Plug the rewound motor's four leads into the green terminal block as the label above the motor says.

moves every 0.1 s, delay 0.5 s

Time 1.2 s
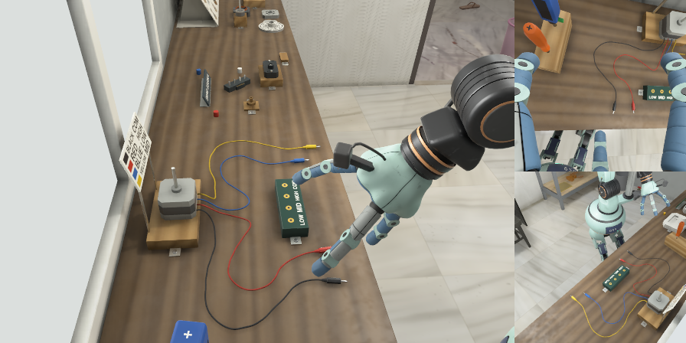C539 R527602352445583509531511594142t500418647i571541647m429541647e643525337

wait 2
B500497501
B500494503
B500491504
B501488506
B501486507
B501484508
B501481509
B501478510
B501476511
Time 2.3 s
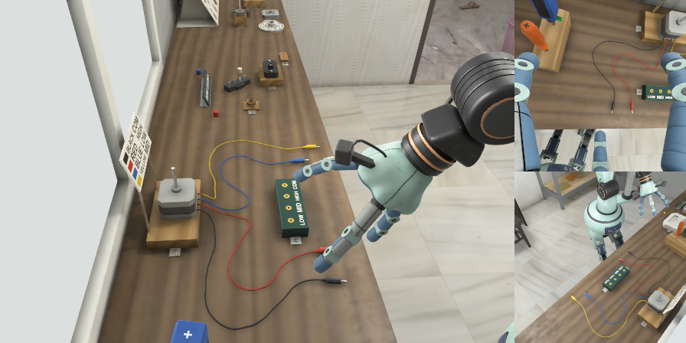C539 R528602355445583508530510595142t500418647i571541647m429541647e644525341

B501473513
B501472513
B501470514
B501468515
B502466516
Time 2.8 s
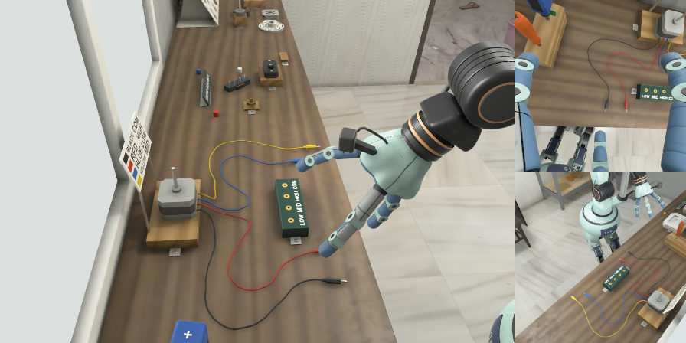C539 R530602362445583506527510596142t500418647i571541647m429541647e647525352

B502464517
B502464517
B502463518
B502463518
B502461518
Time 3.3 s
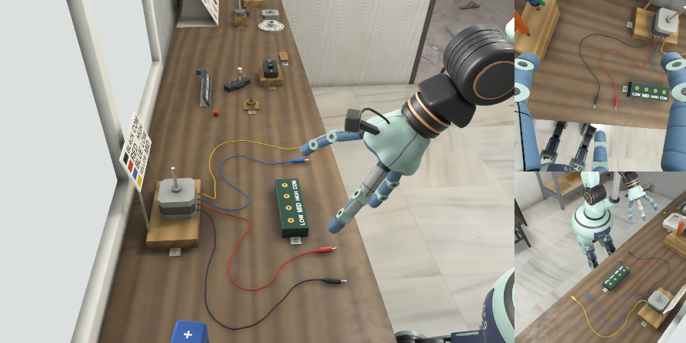C539 R533602373444583503521510597142t500418647i571541647m429541647e650525370

B502461518
B502461519
B502461519
B502461518
B502461518
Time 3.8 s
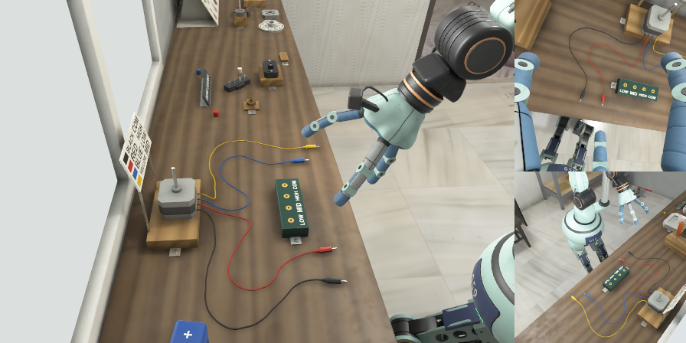C539 R535602387444583500515510598142t500418647i571541647m429541647e652525392

B502462518
B502463518
B502464517
B501465516
B501467516
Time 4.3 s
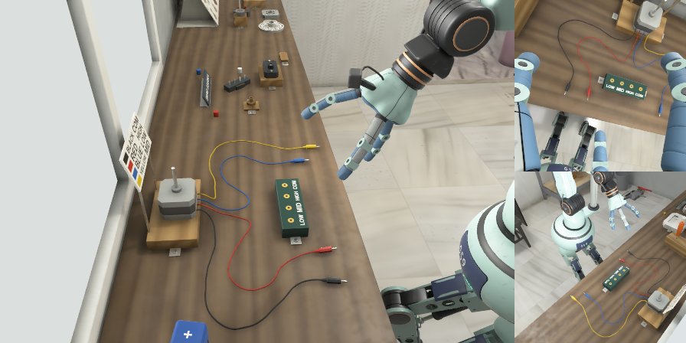C539 R537602402444583496508510599142t500418647i571541647m429541647e654525415

B502469515
B502471514
B501472513
B501474513
B501476512
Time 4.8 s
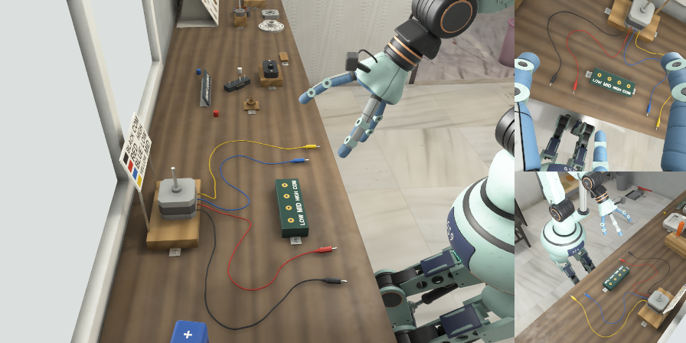C539 R538602416445583492501511599142t500418647i571541647m429541647e653525436

B501479510
B501481509
B501483507
B500486506
B500489505
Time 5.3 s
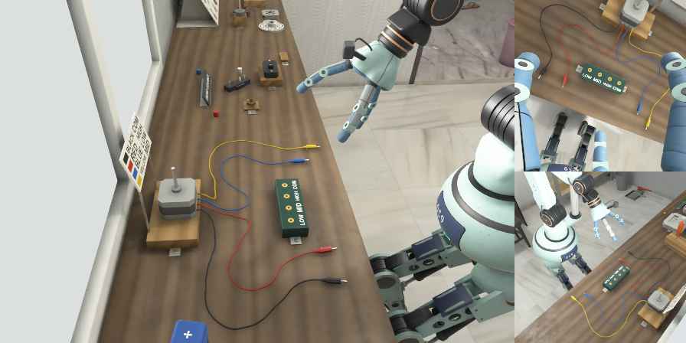C539 R537602426445583489496511599142t500418647i571541647m429541647e652525452

B500492504
B500495503
hold
hold
R499505497499494498500t500502500i498499500m502499500
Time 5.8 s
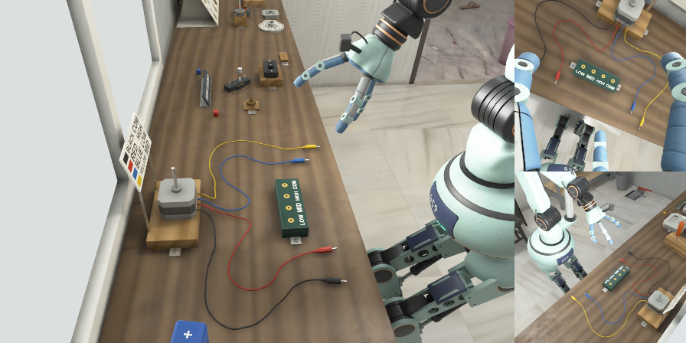C539 R537602432446583488493511599142t500418647i571541647m429541647e651525461

R497511494498487496500t500512500i490494500m510494500
R494516492497482495500
R493518490496479494500t500510500i491495500m509495500
R493519488496476492500t500507499i491495499m509495499
R492521487496473491500t500506500i491495500m509495500
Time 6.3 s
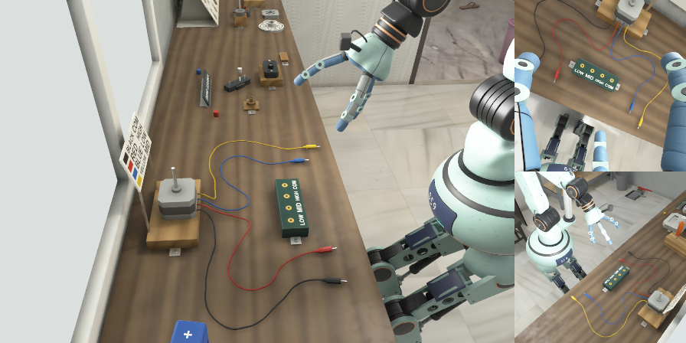C539 R537603432447584485489511599142t500419647i570541647m430541647e650525462

R492522487497473491500t500505500i491495500m509495500
R492522486498473491500t500506500i490494500m510494500
R492522485499473491500t500507500i490494500m510494500
R492522485500473491500t500508500i490494500m510494500
R492521485501474491500t500508500i490494500m510494500
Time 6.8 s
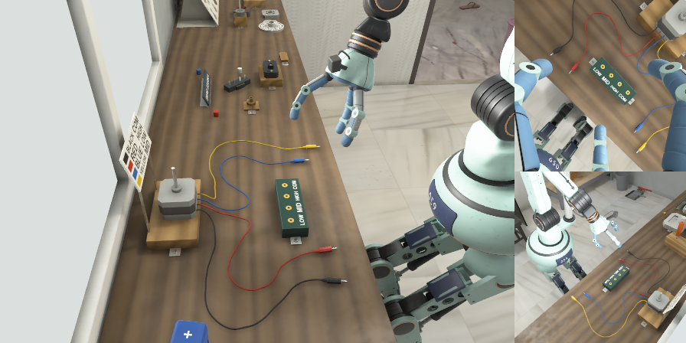C539 R534613425470588462453521585113t500434647i555532647m445532647e632524456

R492521484502474491500t500508500i490494500m510494500
R492522484503474492500t500508500i489494500m511494500
R492522483504474492500t500508500i489494500m511494500
R493521482504474492500t500511500i489494500m511494500
R493520482505474492500t500512500i489494500m511494500
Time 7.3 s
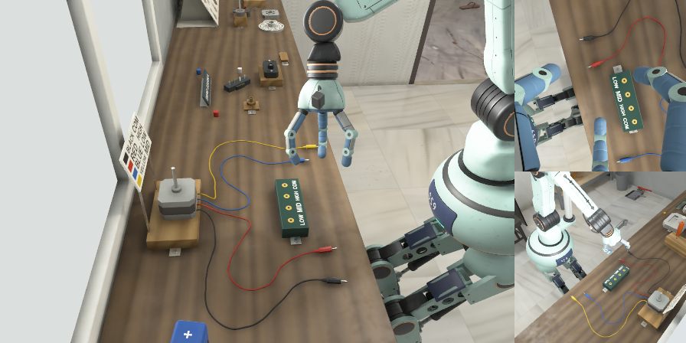C539 R531625417509589456421534552085t500444647i542524647m458524647e603532453

R492520482506473493500t500512500i489494500m511494500
R492521481507473494500t500512500i489494500m511494500
R493522480507474494500t500513500i493496500m507496500
R494522481507475495500t500513500i495497500m505497500
R494525483507477496500t500513500i496498500m504498500
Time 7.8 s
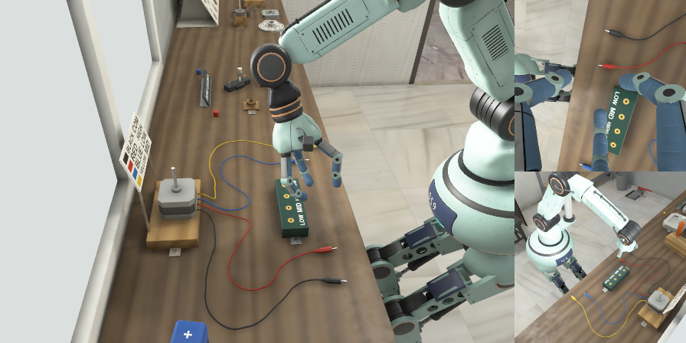C539 R528636408541588475411545512052t500459647i526515647m474515647e579548444

R495527485506481497500t500504498i493496497m507496497
R497527490504486499500t500517491i476486485m524486485
R499525494503491500500t500506498i492495496m508495496
R499515497501496500500t500518492i482489487m518489487
R499506499t500523486i472486474m528486474
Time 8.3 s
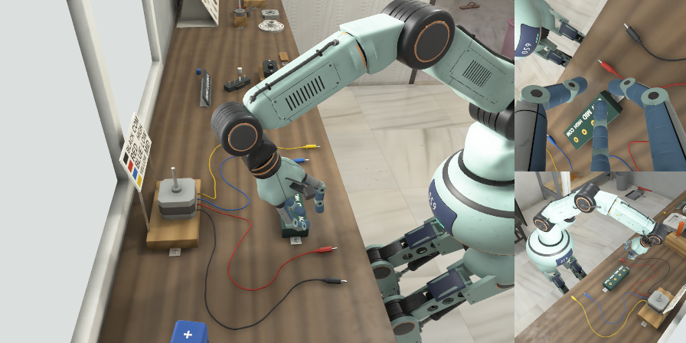C539 R524648399554583511420555476023t500478647i516509647m484509647e565570427

Rt500493504i506506504m494506504
Rt500493505i509507505m491507505
Ri510507505m490507505
Ri507504503m493504503
Ri503502501
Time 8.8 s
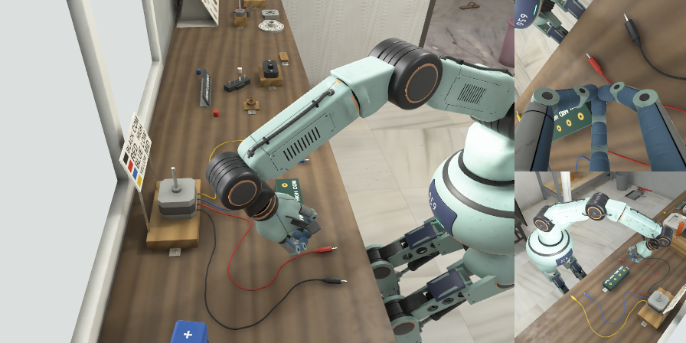C539 R523659396553582523425557467000t500491642i505501641m495501641e562580420

hold
Rm500501500
Ri499500500m501500500
hold
R502501500501500499500
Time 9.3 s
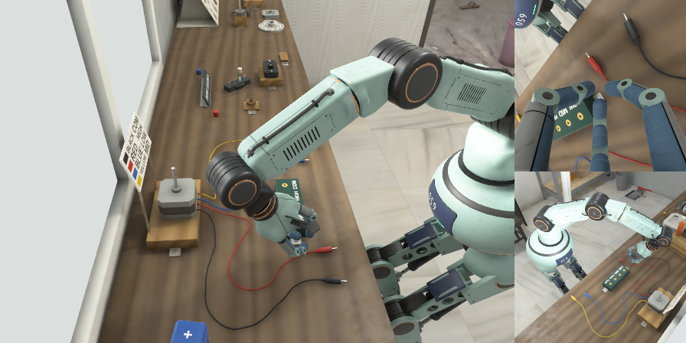C539 R523658396552582523425557467017t500484647i515508647m486508647e563579421

R508508503503498495500
R515516507505497490500
R519524509506496487500
R518527508505496488500
R512524505503497492500
R507519503502498496500
R503511502
hold
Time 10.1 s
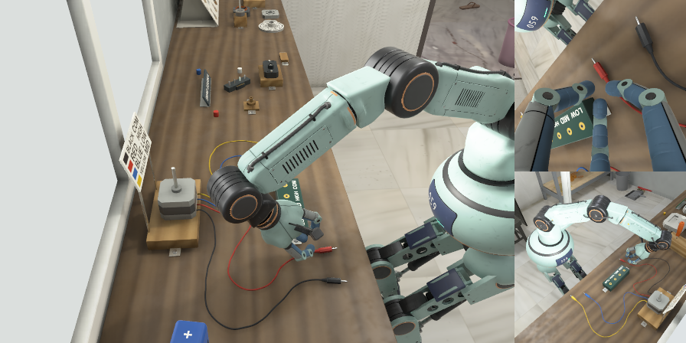C539 R529665399561573530434568469016t500484647i514508647m486508647e561586419

Rm499503501
Ri501504502m499504502
Ri489497497m511497497
Ri480491487m520491487
Ri481492487m518492487
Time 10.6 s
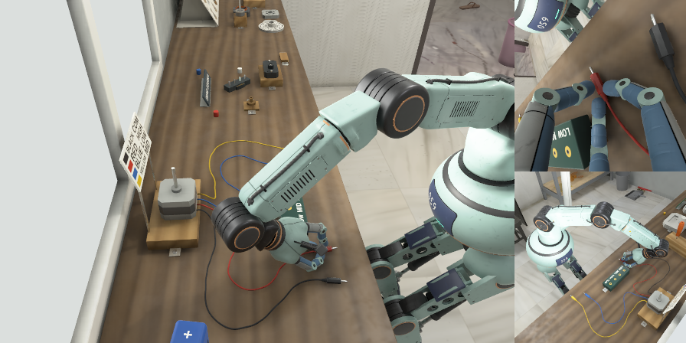C539 R532672401566567535441574469013t500484647i513505645m487505646e559592417

Ri486496490m514496490
Ri486500492m514500492
Rt500502499i487500492m513500492
hold
hold
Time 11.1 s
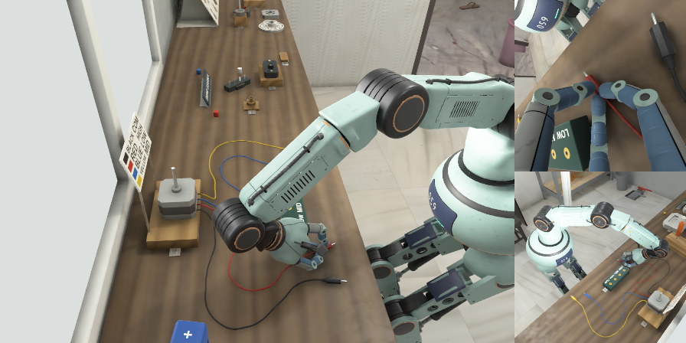C539 R533673401566567535441574469006t500483647i508500643m492500643e559592417

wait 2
R499490501500500501500
R499478502500500503500
R499468504500500505500
R499460505501499508500
R498451508501499512500
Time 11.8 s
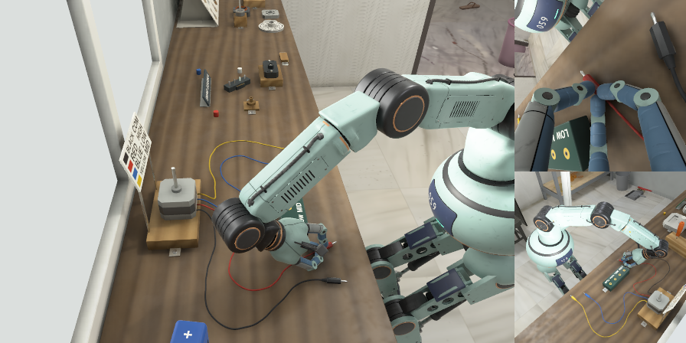C539 R533673401566567535441574469004t500484647i507500642m493501642e559592417

R497446511500499516500
R497449514499498520500
R496456515499497523500
R496465516498497523500
R496472516497497524500
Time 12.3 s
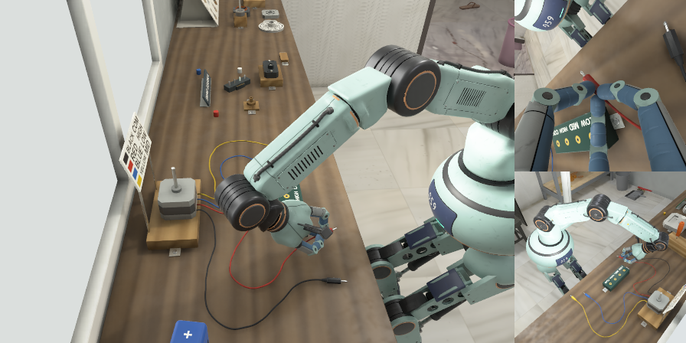C539 R532660403560572535435569469004t500484647i507500642m493501642e563579419

R496478517496497524500
R496481518495496523500
R496484519494496523500
R496487521494496523500
R495489523493496523500
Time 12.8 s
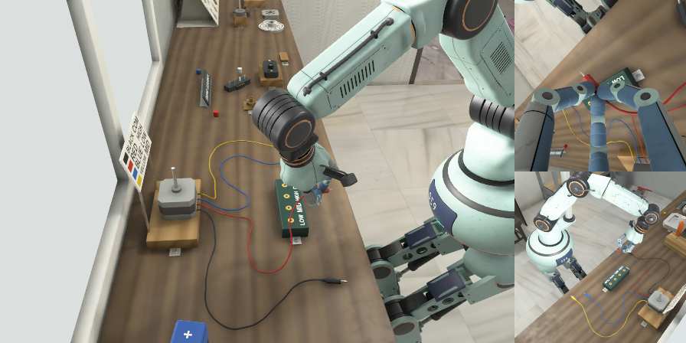C539 R529634411523591534414535464004t500484647i507501642m493501642e586545433

R495493525491496522500
R495498528490496522500
R495503529489497521500
R495509525488497518500
R494515520487496516500
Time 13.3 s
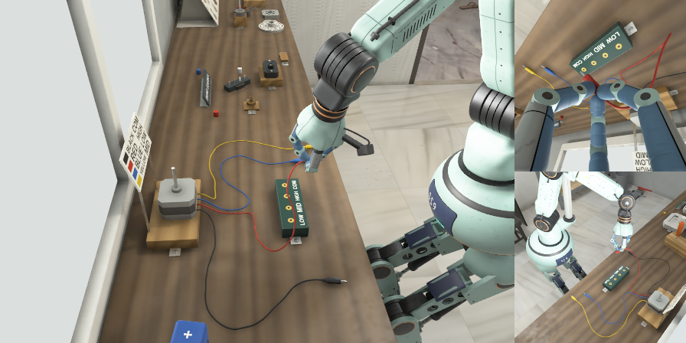C539 R525625422478595524411490456004t500484647i507501642m493501642e609530448

R494528513486495511500
R496541508486495505500
R497543505486497502500
R499540503487498500500
R500531501490499500500
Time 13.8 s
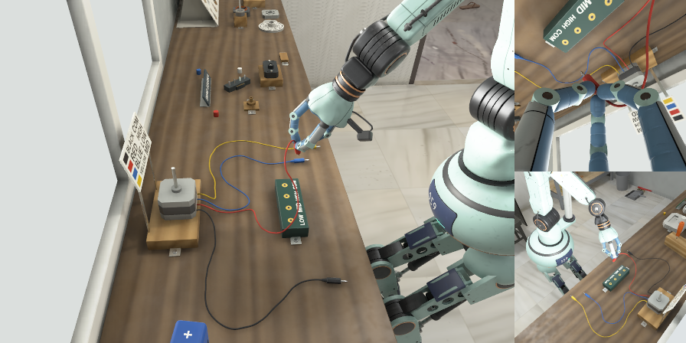C539 R521627436443582502425450457004t500484647i507501642m493501642e624525455

R499523501492499500500
R500513500
R500504500
hold
hold
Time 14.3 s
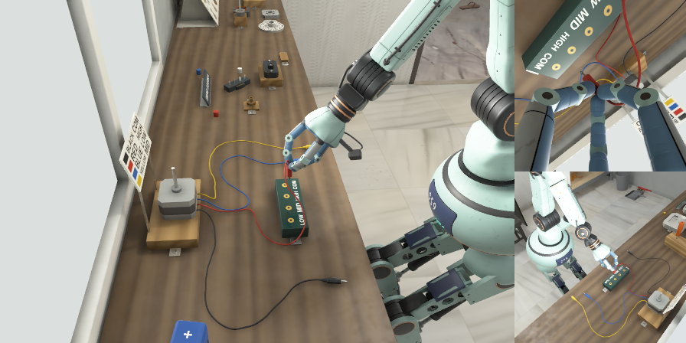C539 R520647438438576479431435468004t500484647i507501642m493501642e607530454

R500503500498500502500
R500506501497500505500
R500508502497500506500
R500508502498500506500
R500506501
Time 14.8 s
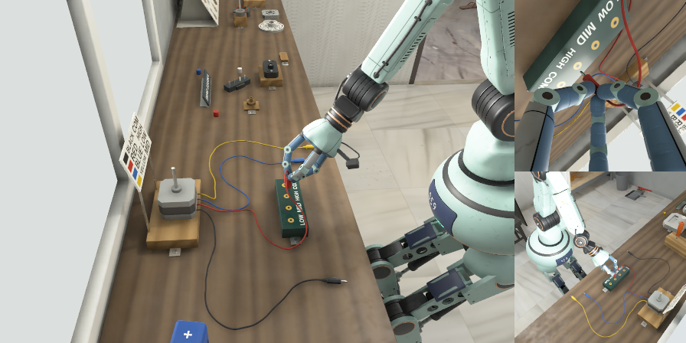C539 R519652438439575474431433471004t500484647i507501642m493501642e603531455

R500504500
R500504500
R500506500
R501507500
R502508501
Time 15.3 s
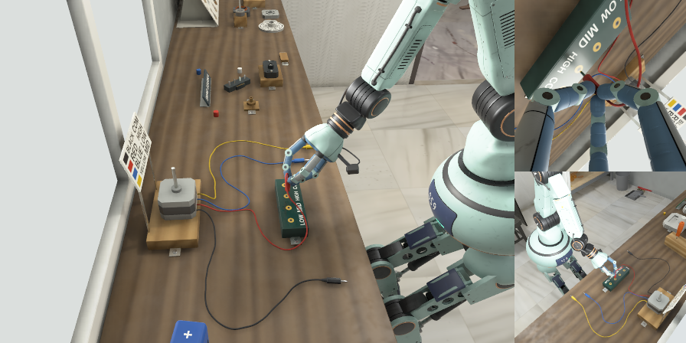C539 R519655439433568471437427474004t500484647i507501642m493501642e598534455

R503509501
R503509501
R503511501i487495492
R502512501m513494491
R501512501i487493491m513493491
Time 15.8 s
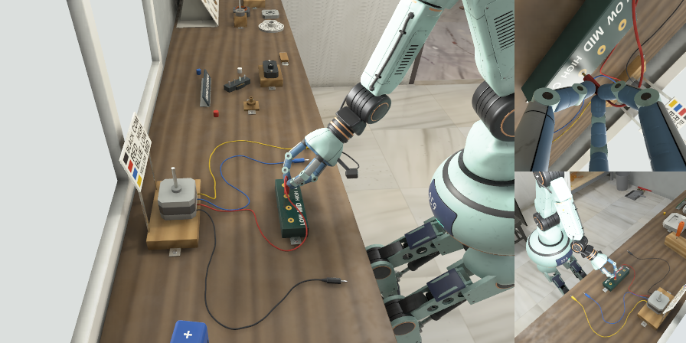C539 R520658439432568471438426474004t500485646i507502642m493502642e595536455

R502510501
R502509501
R502508501
R499504500
R497499499
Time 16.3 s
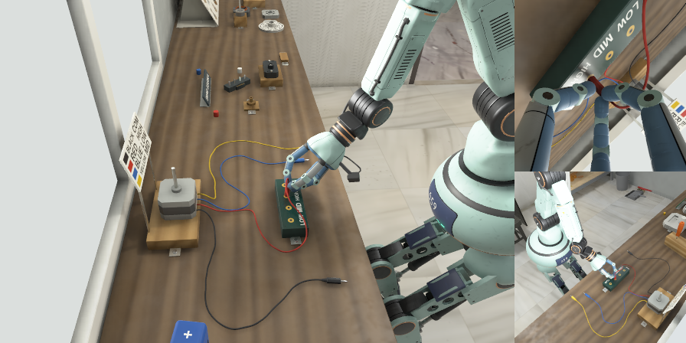C539 R521661439432567471438426474008t500485646i508507643m493507643e592537456

R496498498
R497498499
Ri486496492m513496492
hold
Ri486498492
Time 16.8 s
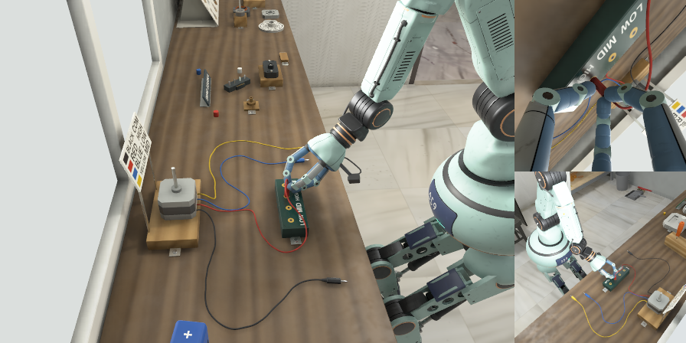C539 R521661439432567471438426474008t500485646i508508643m493508643e592537456

Rm513498492
Rt500499500i506505505m493505505
Ri507506506m491506506
R500499500501500500500i509507506m490507506
R501490500505500498500m494504503
R502481500510499496500i501500500m500501500
R503473502514500493500i498498499m502499499
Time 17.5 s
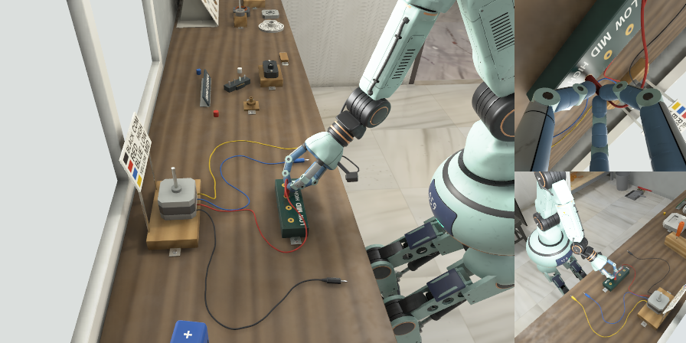C539 R520660439432568471438426474005t500485646i508503642m493503642e593537455

R503469505517501490500
R501470510518503487500
R498472514518505484500
R494477519516507481500
R492485522513508479500
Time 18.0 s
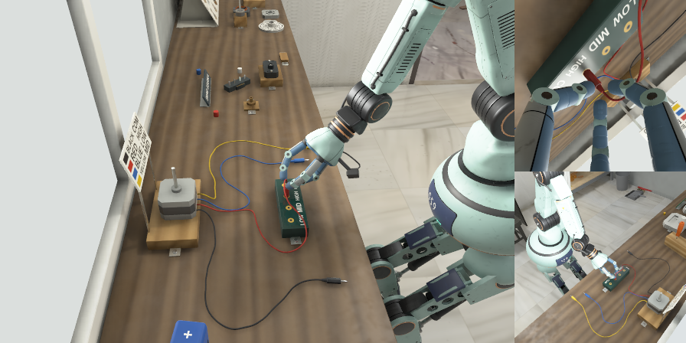C539 R520656439434572476436430468019t500484646i516510648m484509648e599533454

R491492524511509478500
R489496526509511477500
R489499528507511477500
R490502528505511477500
R491504527502511476500
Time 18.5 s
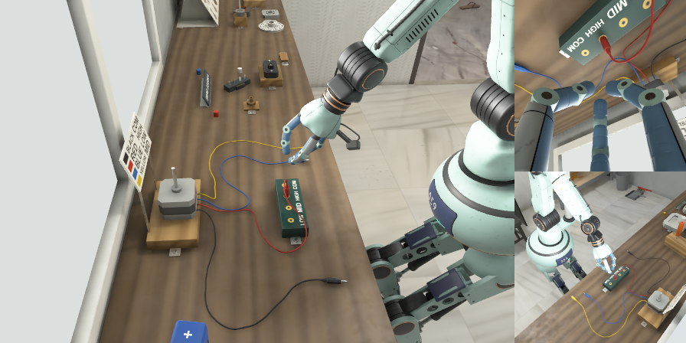C539 R520640448459591508417467456016t500484646i514508647m486508647e611529453

R491507527500511476500
R492512528499511476500
R493517527497510478500
R495525524496509479500
R496531519495507482500
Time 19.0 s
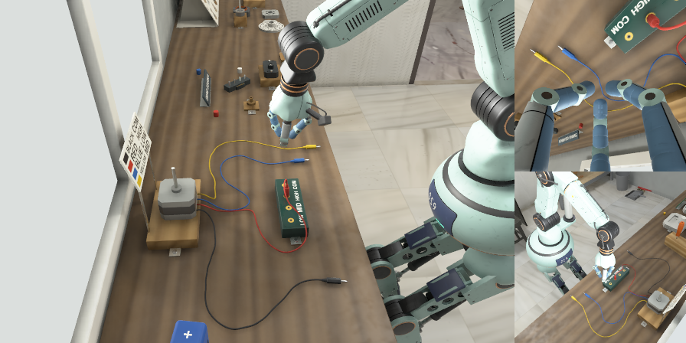C539 R516639462504597524405511472016t500484646i514508647m486508647e588540453

R498532511496504487500
R500528506497502492500
R500516502
hold
hold
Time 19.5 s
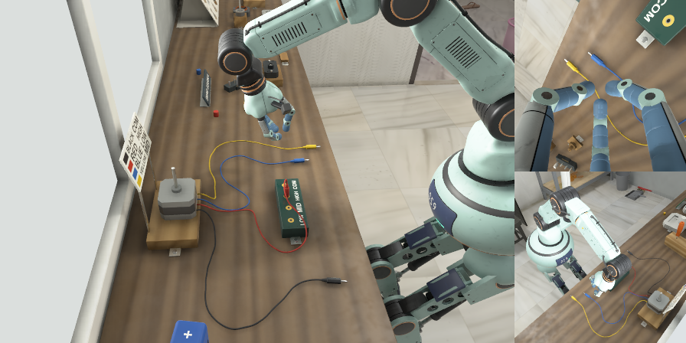C539 R514646475544588515412546486016t500484646i514508647m486508647e566560459

hold
R507506501500500496500
R514513502501500492500
R517519503502500489500
R518521502502501489500
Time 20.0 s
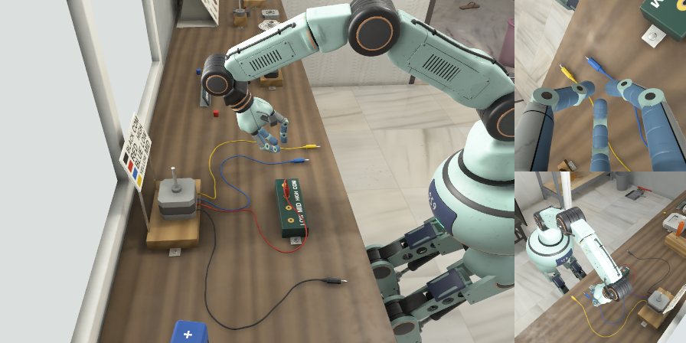C539 R513657478557582509419557487016t500484646i514508647m486508647e558574463

R516523502501501490500
R512522502501500492500
R507519501
R503513500500500498500
R502507500500500499500
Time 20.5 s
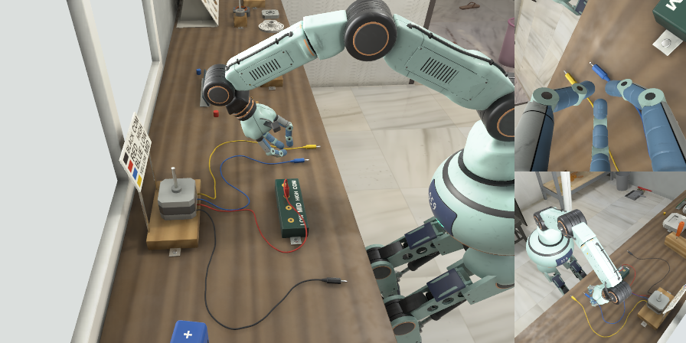C539 R520663479566574510427567489016t500484646i514508647m486508647e555580464

hold
Ri501504501
Ri501505502m499504502
Ri490497497m511497497
Ri480492487m520491487
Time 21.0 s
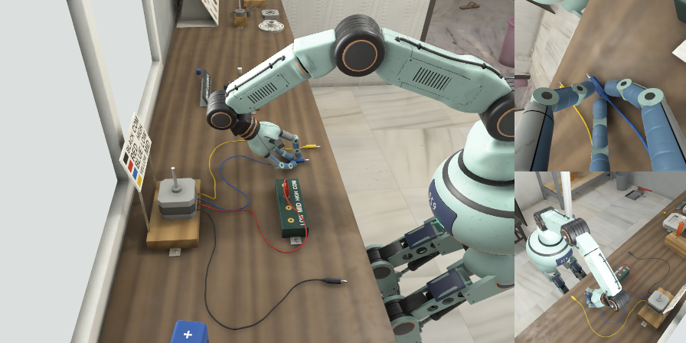C539 R524672479574567511434575490013t500484646i513505646m487505646e552586464

Ri482492487
Ri486496490m514496490
Rt500501500i486499492m514499492
Rt500502500
hold
hold
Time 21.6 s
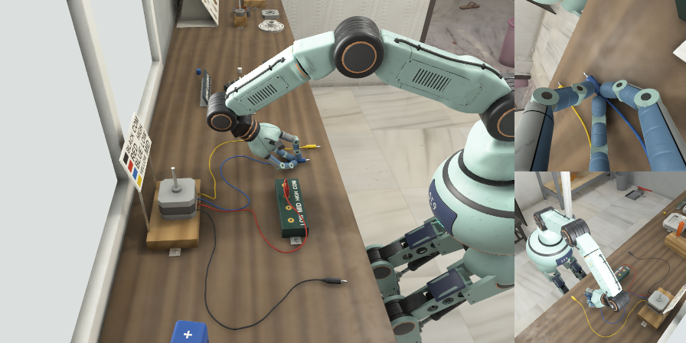C539 R524673479574567511434574490006t500484646i509502644m492502644e552586464

hold
hold
hold
hold
hold
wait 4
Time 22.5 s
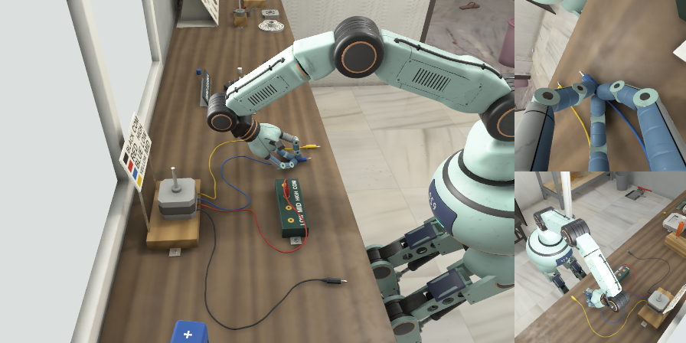C539 R524673480573567511434574490004t500484647i507501642m493500642e552586464

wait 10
R497491497500500503500
R494481493499500506500
R490473488499499510500
R485468483498498514500
R478466477497497517500
R471466471496497520500
R465471467495497522500
R463478465494496523500
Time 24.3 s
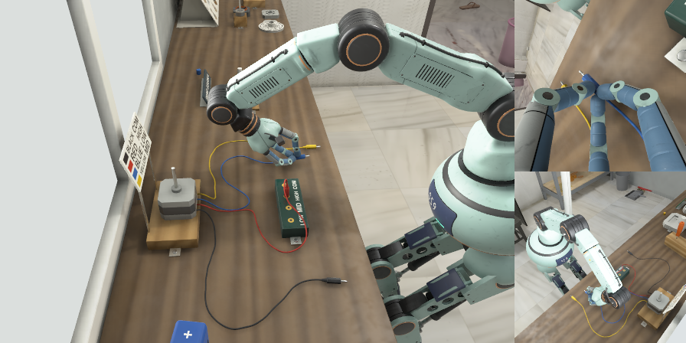C539 R522666476567573511427568489004t500484647i507501642m493501642e555578462

R466482463494496523500
R472486462494497523500
R480489461493497524500
R491492460493497523500
R506495458492497523500
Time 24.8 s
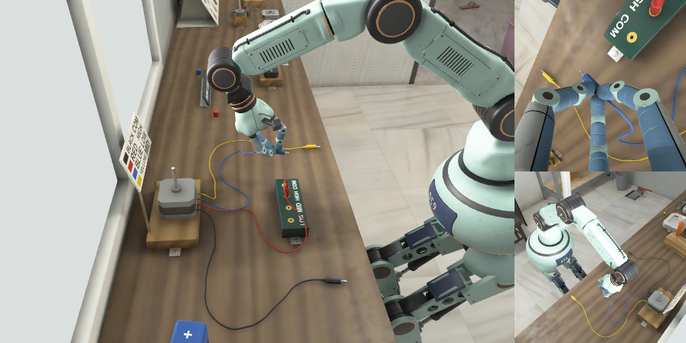C539 R505650460534594507409535479004t500484647i507501642m493501642e565562455

R519497458492498523500
R530499460492498523500
R536501462492498523500
R538502469493499522500
R535504479494500519500
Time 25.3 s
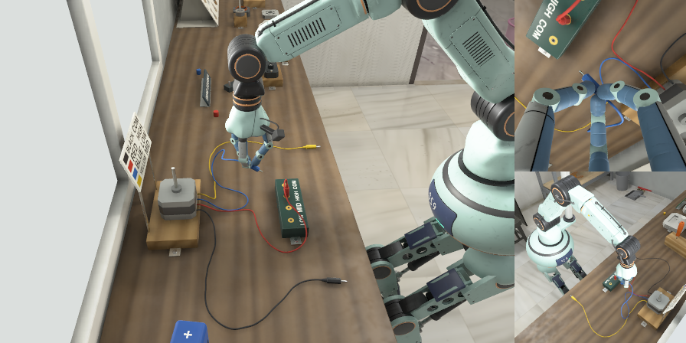C539 R496645438492600495404491472004t500484647i507501642m493501642e579547450

R528509486495500516500
R520515492496501514500
R512518496498502512500
R505517497499502509500
R502510499
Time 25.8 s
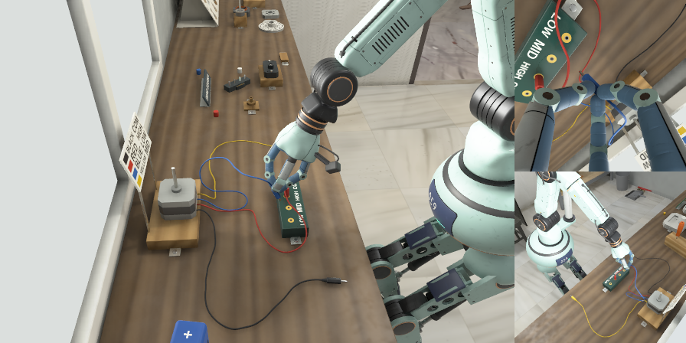C539 R512645420455588483416452473004t500484647i507501642m493501642e600534449

R501503500500500501500
R500500500
hold
hold
hold
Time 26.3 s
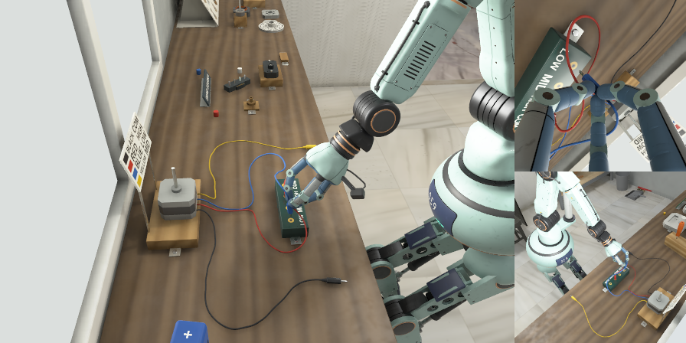C539 R519653417437575480428434478004t500484647i507501642m493501642e601533447

hold
hold
hold
hold
hold
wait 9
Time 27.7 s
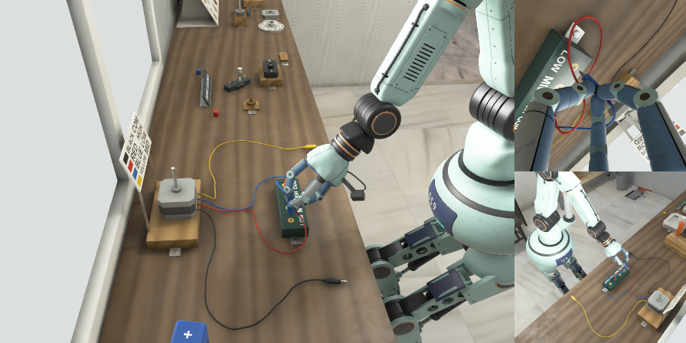C539 R519653417437575480429434478004t500484647i507501642m493501642e601533447

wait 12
R500501501499500504500
R501501501498500507500
R501502501498500508500
R501502502498500508500
R504501503498500506500
R506501503
R504505502500500501500
R501509501500500501500
R499509500
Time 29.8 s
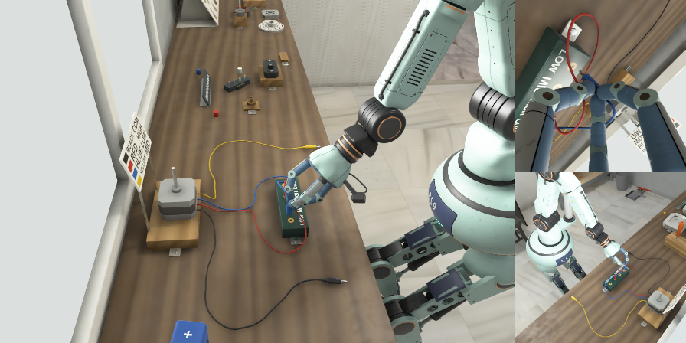C539 R519653418429568479435426480004t500484647i507501642m493501642e599534447

R500507500
hold
R500502500
hold
hold
